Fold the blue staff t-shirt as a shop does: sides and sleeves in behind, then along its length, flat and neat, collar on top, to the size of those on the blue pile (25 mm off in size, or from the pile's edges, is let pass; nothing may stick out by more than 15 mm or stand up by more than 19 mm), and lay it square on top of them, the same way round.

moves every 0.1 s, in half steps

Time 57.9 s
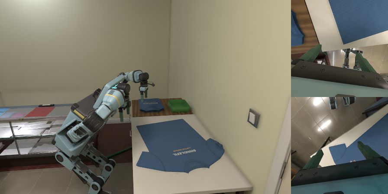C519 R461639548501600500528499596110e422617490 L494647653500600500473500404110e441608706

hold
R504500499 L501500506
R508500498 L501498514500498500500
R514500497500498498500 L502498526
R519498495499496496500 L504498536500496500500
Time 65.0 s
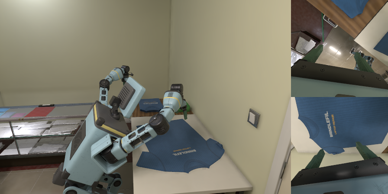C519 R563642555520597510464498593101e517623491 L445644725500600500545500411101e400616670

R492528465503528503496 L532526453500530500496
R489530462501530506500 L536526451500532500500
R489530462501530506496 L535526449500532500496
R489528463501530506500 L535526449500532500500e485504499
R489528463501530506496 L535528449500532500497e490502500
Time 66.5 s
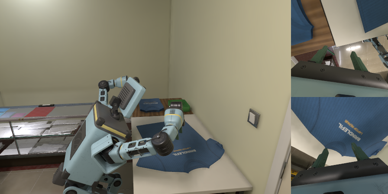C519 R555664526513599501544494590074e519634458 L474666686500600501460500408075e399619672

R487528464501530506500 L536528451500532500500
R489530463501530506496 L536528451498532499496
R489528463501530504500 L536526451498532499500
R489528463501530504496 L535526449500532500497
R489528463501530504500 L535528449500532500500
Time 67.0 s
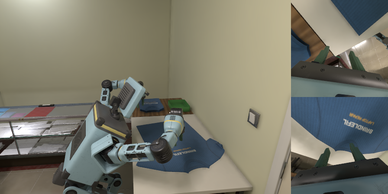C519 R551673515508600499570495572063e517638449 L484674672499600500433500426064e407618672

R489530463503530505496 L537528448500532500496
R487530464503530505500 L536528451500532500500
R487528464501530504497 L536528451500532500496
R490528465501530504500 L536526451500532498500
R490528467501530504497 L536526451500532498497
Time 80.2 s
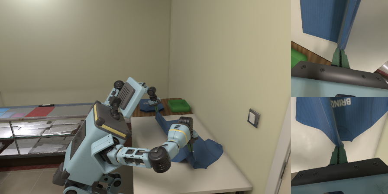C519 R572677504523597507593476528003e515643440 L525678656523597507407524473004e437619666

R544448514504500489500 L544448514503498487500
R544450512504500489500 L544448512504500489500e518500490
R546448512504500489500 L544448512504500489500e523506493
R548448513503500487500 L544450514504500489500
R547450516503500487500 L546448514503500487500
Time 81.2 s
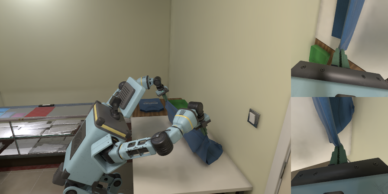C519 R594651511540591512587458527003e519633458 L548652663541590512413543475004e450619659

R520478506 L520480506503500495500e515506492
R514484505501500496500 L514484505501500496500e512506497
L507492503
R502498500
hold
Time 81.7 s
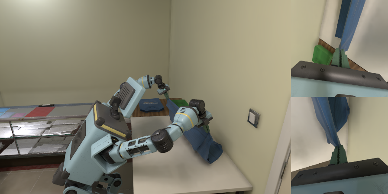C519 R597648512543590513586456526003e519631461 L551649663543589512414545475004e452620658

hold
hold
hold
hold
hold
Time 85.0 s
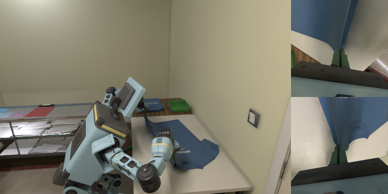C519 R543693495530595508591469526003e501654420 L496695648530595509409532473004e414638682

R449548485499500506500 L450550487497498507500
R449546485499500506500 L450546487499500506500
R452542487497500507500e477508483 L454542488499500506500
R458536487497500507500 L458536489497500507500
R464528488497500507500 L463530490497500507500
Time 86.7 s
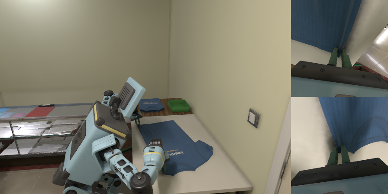C519 R525708490521598506594478528016e493660413 L479709642521598506406522472016e406648684

R491498498499500506500 L491498498497500507500
R489498496498500509506 L489500496498500509506
R489500496496500509500 L489500496498500509500
R489498496496500509500 L489498496498500509500
R487498497498500509500 L487498497498500509500
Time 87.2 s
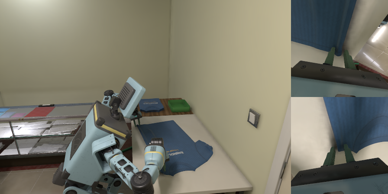C519 R523707490514599504595486528028e493659414 L477709641514599504405514472029e407647684

R485498495498500509500 L485498495498500509500
R485498495498500509500 L483498496496500509500
R485496495498500509503 L483496496496500509500
R485490495496500509500 L485492495498500509500
R486484495496500509504 L487484497498500509507
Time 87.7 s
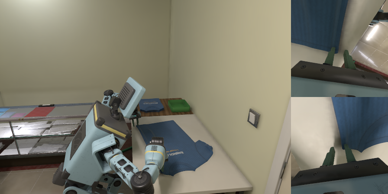C519 R518706488506600502596494528031e494659414 L472708640506600502404506472029e407646684

R491474498497500507500 L491474498497500507500
R498464500499500504505 L500462498497500507508
R511452502499500504500 L509452502
R522446505499500504505 L520446506499500504505
R529446510e522472522 L529444508e522472491
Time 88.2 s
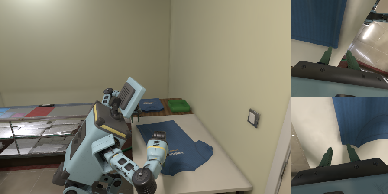C519 R519697488501600500596499528045e496655416 L472699640501600500404501472046e408640682

R535448510499500502505e522470522 L535448508500500502505
R535458510 L535458508
R533470509 L533470509
R520484506 L520484506
hold
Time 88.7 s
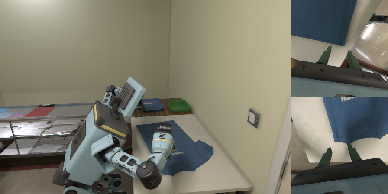C519 R527686491499600500596501528050e501650422 L481687643499600500404499471051e414634680

hold
hold
B501500500
B510500500
B524500500
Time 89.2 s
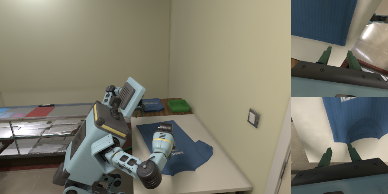C519 R528685491500600500596500528050e502650422 L482687643500600501404500471051e416634680

R507502503500500500500 B535500500
R509504502 B536500500
B525500500
hold
R491496498
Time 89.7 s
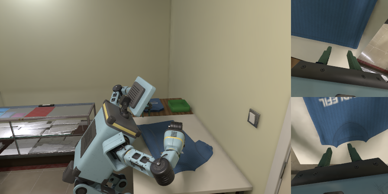C519 R543686496499600500596501528050e516650426 L497688648499600500404499471051e429634684

hold
hold
hold
hold
hold
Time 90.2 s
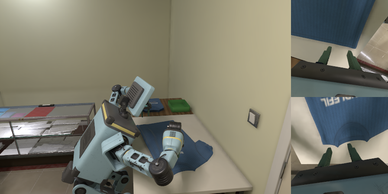C519 R542686495500600500596500528050e515650426 L495687647500600500404500471051e428634684

R509500504 L509500502
R521500510 L522500505
R532502513 L535502508
R541502517 L544502512
R550502521 L553502514
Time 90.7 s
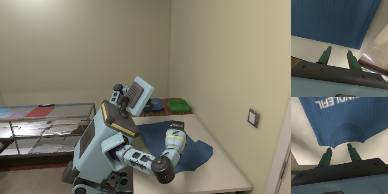C519 R548686498500600500596500528050e519650429 L502687649499600501404500471051e433631683

R559504525 L561504516
R563506524 L566506517
R563508524e527490537 L568506519
R563510524 L566508517498500499500
R563508522 L564510518
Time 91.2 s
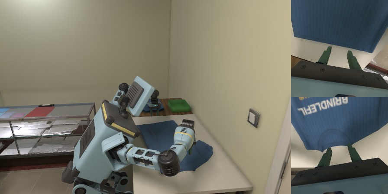C519 R564687505499600500596500528050e527648440 L519689654499600500404499471051e447628678

R560512521 L561512516
R558514521 L559512517
R556522518 L557520515
R553528516 L553528514
R544532512 L546532512
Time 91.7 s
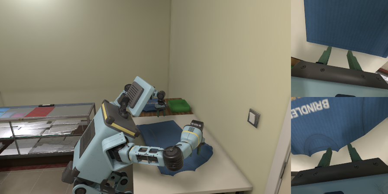C519 R578691509499600500596501528050e533650450 L534693658500600500404500471051e460630673

R535530510 L537530510
R524524507 L527524508
R517516504 L516518507
R509508502500500498500 L509508502
hold
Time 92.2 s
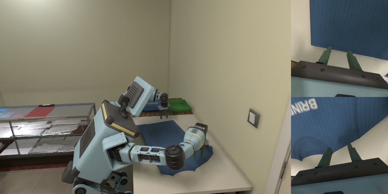C519 R586698511500600500596500528050e536652454 L541700661500600500404500471051e466633671

hold
hold
R500506500 L499506502
R500512500 L499512502
R500520500 L499520502
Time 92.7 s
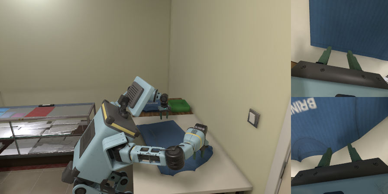C519 R586699511500600500596500528050e536653454 L541701661500600500404500471051e466634671

R500526498 L500526500
R500534498 L499534502
R501536498e499506496 L499538502
R501534498 L499534502
R500528498502500500500 L499528502
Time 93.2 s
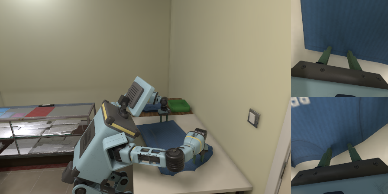C519 R586707511500600500596500528050e536655453 L541709661500600500404500471051e467637672

R500522498 L499522502
R501516498 L498516500
L500508500
hold
hold
R498506499500500500495 L498504500500500500495
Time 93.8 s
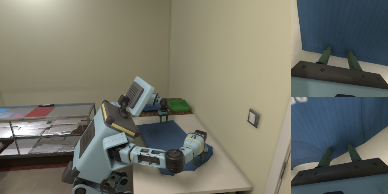C519 R586710511500600501596499528050e536657452 L541712661500600500404500471051e467638673

R498504499500500500490 L496504499500500500490
R495504497 L496504499
R496504499498500500497 L496504499500500500497
R496504499 L496504499
R496504499500500500497 L496504499500500500497
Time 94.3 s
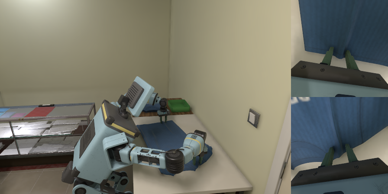C519 R585710510500600500596500528038e535657452 L540712661501600500404501472038e466638673

R495504497 L496504499
R495504497500500500497 L496504499500500500497
R496504499 L494504499
R496504499498500500497 L494504499499500502496
R496504499 L496504499
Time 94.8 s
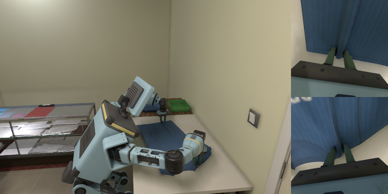C519 R584710510501600500596499529029e535657451 L539712661500600500404500472028e465638674

R496504499500500502496 L496504499500500500497
R495504497
R495504497500500500496 L494504499500500500496
R495504497 L494504499
R496504499498500500497 L494504499500500502497
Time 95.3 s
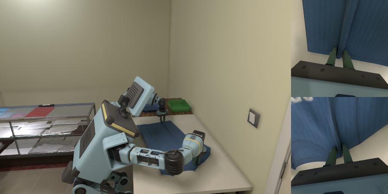C519 R583710510501600501596499529021e534657450 L538712660501600500404501472021e464638674

R496504499 L496504499
R496506499500500500496 L496504499500500500496
R495504497 L494504499
R495504497500500502493 L494504499500500500493
R493504497499500502493 L494504499500500502493
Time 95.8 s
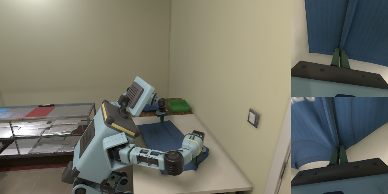C519 R582710509501600501596499529005e534657449 L536712660501600500404501472005e463637675

R493506497 L494504499
hold
R496504499 L496504499
hold
hold
hold
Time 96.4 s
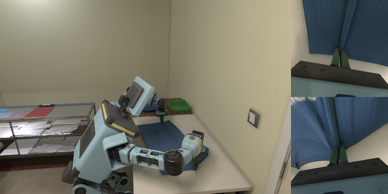C519 R581710509500600500596500529005e534657448 L536712660501600500404501472005e463637675

R498498499 L496496501
R495488497 L494488501
R493478496 L492478500
R492470494 L490470500
R488464493500500498500 L487464499
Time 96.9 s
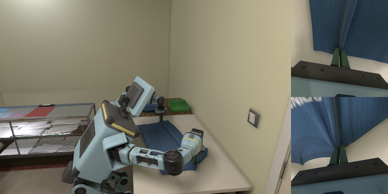C519 R579705508500600500596500528005e533655447 L534707660500600500404500472005e460635675

R484460492 L481460498500500498500e476492510
R477456491501500498500 L476454495
R471450490 L470452495501500498500
R467450489501500496500 L465450492503500495500
R462448488501500496500 L459448491
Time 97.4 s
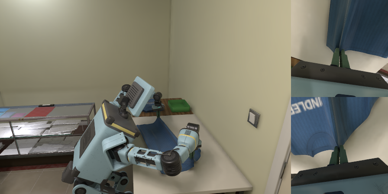C519 R572693506504600501596496528005e529651442 L526694658504600501404504472005e452631678

R458448487501500496500 L456448490501500496500
R458450487 L458450489501500496500
R460450487501500496500e479476480 L458450489501500496500
R460450487501500496500 L458450489501500496500
R460452487501500496500 L456452490503500495500
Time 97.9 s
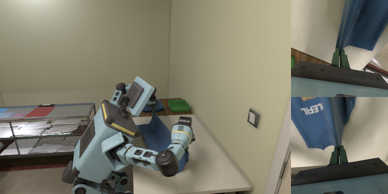C519 R562680502507600502596492529005e523646436 L516682655508600502404508472005e439628680

R460454487501500496500 L456454490503500495500
R458454487501500496500 L456454488501500496500
R456454488501500494500 L456454488501500496500
R456456486501500494500 L456456488503500495500
R456456486503500495500 L454458488503500495500
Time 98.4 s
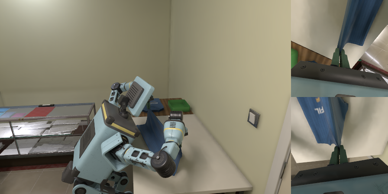C519 R549667499513599504595486528005e518643431 L503668651513599504405514472005e428627681

R456456486503500495500 L454458488501500496500
R454458486501500496500 L452458487501500496500
R452460487501500496500 L450460487501500496500
R452462487501500496500 L450462487503500495500
R453468484501500496500 L452468487503500495500
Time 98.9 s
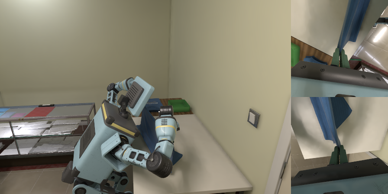C519 R536656495518598506594481528005e513641427 L490657647519598505406519472005e418629682

R456472486501500496500e492502492 L454472488503500495500e476514504
R458476487501502496500 L458476489501500496500
R463480490499500496500 L463482490501500498500
R469484491501500496500 L469484491501500498500
R473488492 L474488494501500498500
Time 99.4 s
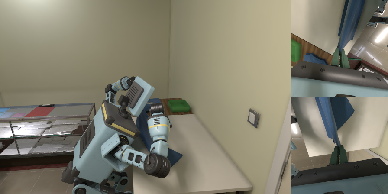C519 R527651492522597507593477527005e510640425 L481652645522597507407523473005e413631683

R480492492500500498500e486492491 L478492495500500498500
R486494495 L485494497500500498500
R493496497
R498498499 L498500499
hold
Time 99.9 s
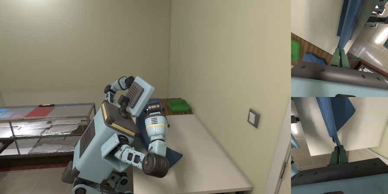C519 R523649491523597507593476527005e508639424 L477651644524597506407524473005e411633683

hold
hold
hold
hold
hold
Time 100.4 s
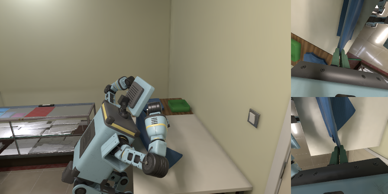C519 R523649491523597507593476528005e508639424 L477651644523597507407524473005e411633683

hold
hold
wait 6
R506504501 L507502503
R513508503500500502500 L514506505500500502500
R522514505499500504500 L522512507501500504500
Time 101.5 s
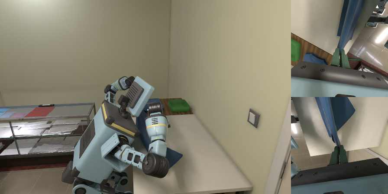C519 R525650491523597507593476528005e509640424 L479652644523597507407524473005e411632683

R529518508499500504500e517510510 L529516508499500506500
R533524511499500504500e521516511 L535522508499500506500
R537532510497500507500e519514512 L538530512499500506500
R542538511497500507500 L542536513497500507500
R544542514497500507500 L546540514497500507500
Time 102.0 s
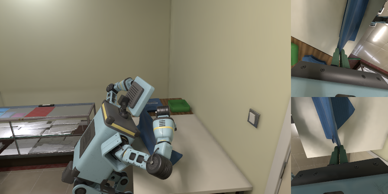C519 R533656494517598505594482528005e513643426 L487658646518598506406518473005e417630683

R546546514497500507500 L546546514498500509500
R544548512497500507500 L544548512498500509500
R544550510498500509500e512510507 L544550512497500507500
R542550513498500509500e512506509 L544550512497500507500
R542550513497500507500 L544550512497500507500
